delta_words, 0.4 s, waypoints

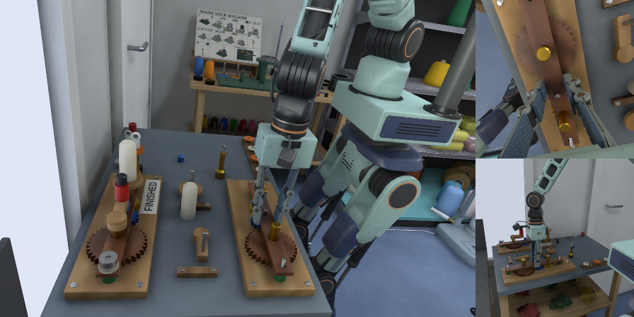R 119 384 525, 0 100 0, -99 0 -14, 31. Base. Camera 447, 7 46 89, 99 -15 0

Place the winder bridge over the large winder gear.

R down 2 tipaway 0 close 13 B500500500
